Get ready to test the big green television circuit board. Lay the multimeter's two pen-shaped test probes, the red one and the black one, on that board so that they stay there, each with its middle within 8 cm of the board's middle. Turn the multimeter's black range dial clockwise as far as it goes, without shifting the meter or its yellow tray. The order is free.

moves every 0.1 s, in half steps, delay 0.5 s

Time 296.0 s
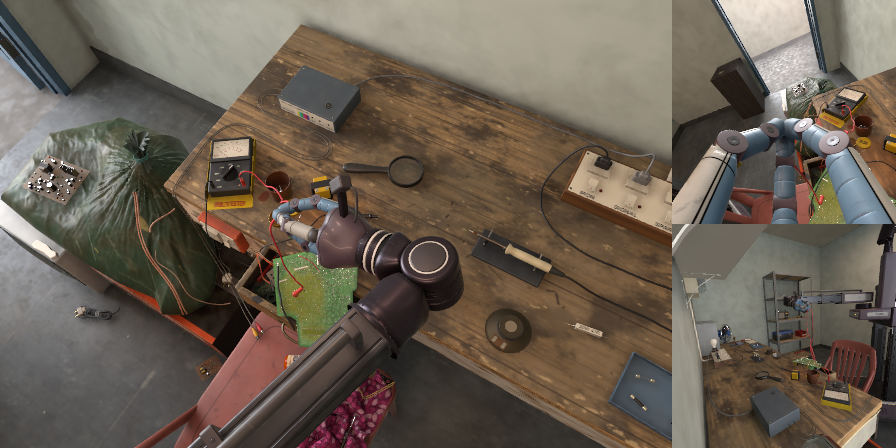C561 R464669345419528551551576541000t500494648i505503648m494505648e496652297

R504506528
R504504528
R500504528
R500504528500500498500
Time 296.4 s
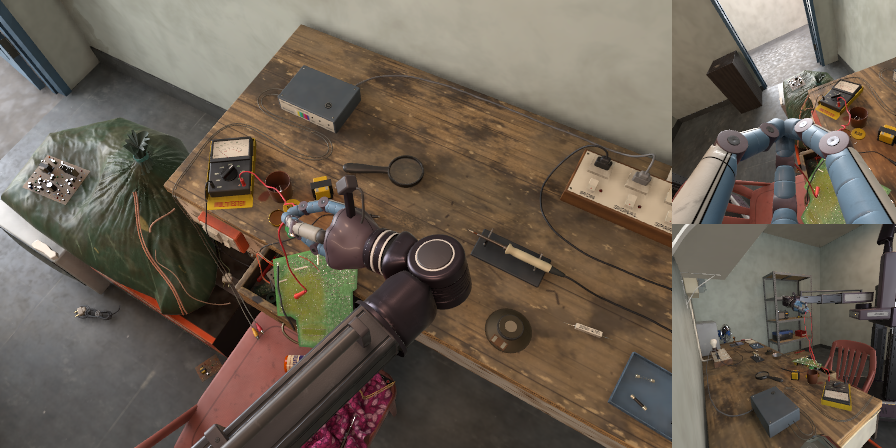C561 R466672346420532550554575539000t500494648i505503648m494505648e497652298

R498504529
R498504529500500498500
R497504527498500498500
R495506527498500498500
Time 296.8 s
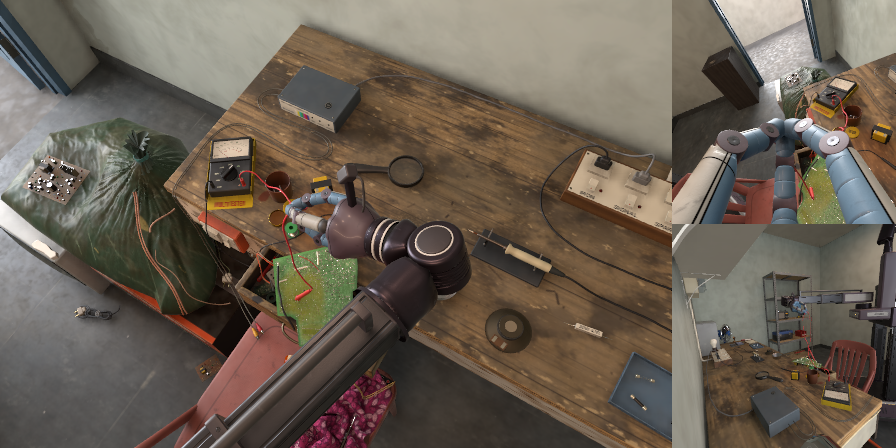C561 R467674350420535550556574538000t500494648i505503648m494505648e498652303

R494506527497500496500
R490508528
R489508526497500496500
R489508524497500496500
